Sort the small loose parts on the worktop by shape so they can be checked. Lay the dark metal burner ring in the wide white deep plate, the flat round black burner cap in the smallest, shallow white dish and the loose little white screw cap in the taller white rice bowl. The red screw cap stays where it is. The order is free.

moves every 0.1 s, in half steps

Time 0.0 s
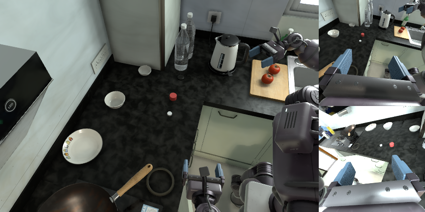C553 R610683455410530470474519595094e722693424 L533678322507530595599508490094e552645197

R500500500500500500463
R494506501
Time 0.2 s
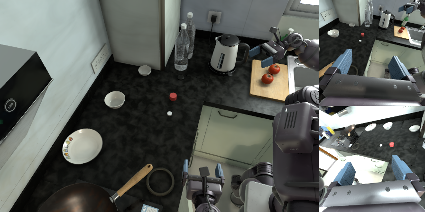C553 R610683455410530470474519595094e722693424 L533678322507530595599508490094e552645196

R486514502
R465530506 L498500500
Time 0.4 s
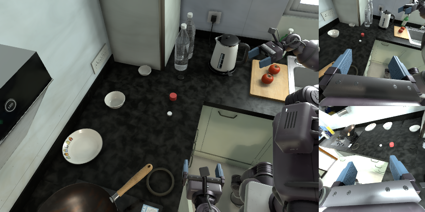C553 R609685455410530470474519595077e722693425 L533678322507530595599508490094e552645196

R445546510 L496500498
R426562514 L494500497
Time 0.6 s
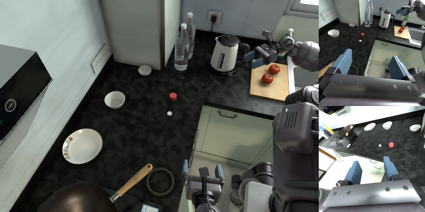C553 R602690457410530469474519595057e720694429 L532678321507530595599508490094e552645196

R418570515 L494500497
R412572516 L494498497
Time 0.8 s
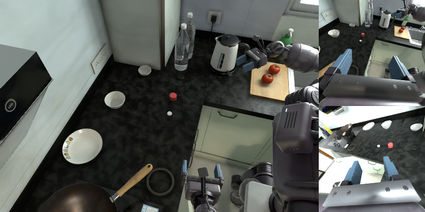C553 R594697458410530469474519595057e715696435 L532678321507530595599508490094e553645196

R410570516e441504576 L493498495
R409570518500502500500 L491500495
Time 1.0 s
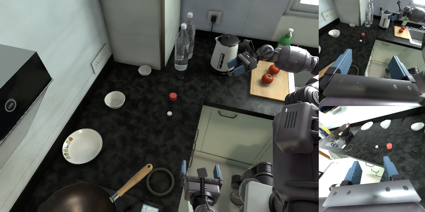C553 R584704459410530469474519595057e710697443 L531678321507530595599508490094e553646196

R409570518500506498500 L491500493
R407568520500510498500 L491500493
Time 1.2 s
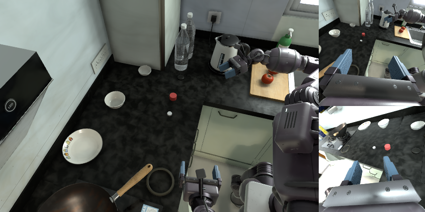C553 R575711461409530471476519595057e703698450 L530678320507530595599508490094e553646195

R407568522500514500500 L491498493
R406566528500520500500 L489498493
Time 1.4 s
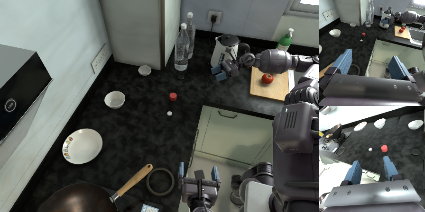C553 R566718463408530475480519596057e696698457 L529678319507530595599508490094e553647195

R408564530500524500500 L489498495
R410560532502528498500 L487498492
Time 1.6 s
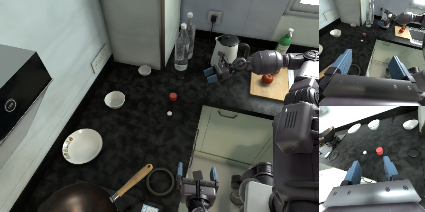C553 R556724466406530483489519597057e687696463 L528678319507530595599508490094e553648195

R411560536500528498500 L487500492
R417556539500528500500 L487498492
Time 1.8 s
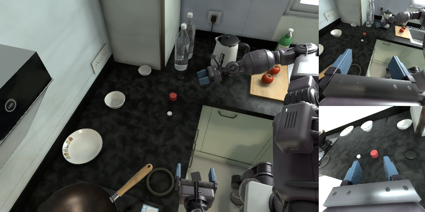C553 R548730470405531492498519598057e677690470 L526677318507530595599508490094e553649194

R427550542500528500500 L487498492
R437544541502526500500e397456535 L487498492
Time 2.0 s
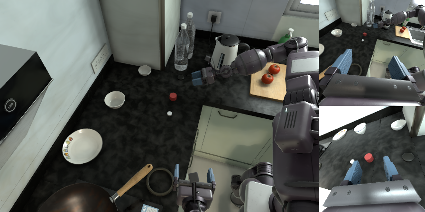C553 R541735474405530501507519598057e666685475 L525677317507530595599508490094e553649194

R445538542500524500500 L487498490
R452536547502524498500 L487500492
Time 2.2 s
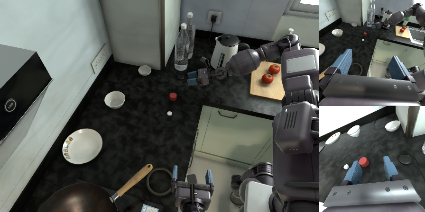C553 R535738478405530508514519597057e657683477 L524677316507530595599508490094e553650193

R456534553504524496500 L489498493
R459532556505522491500 L489498491
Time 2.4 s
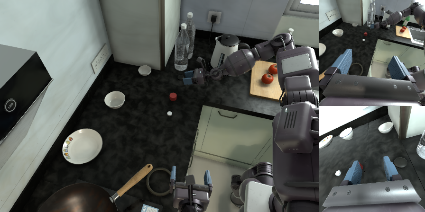C553 R531742483406531517523517596057e650682479 L523677316507530595599508490094e553651193

R468534555504520482500 L489498493
R475528558503520476500 L489498495
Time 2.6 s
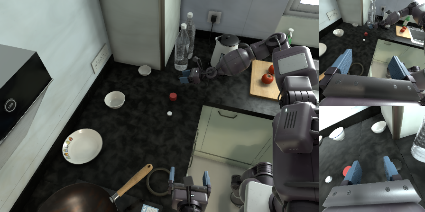C553 R528745489410537523530514594057e644682480 L521677315507530595599508490094e554652193

R486526557501518472500 L491498493
R492522553499518470500 L491498493
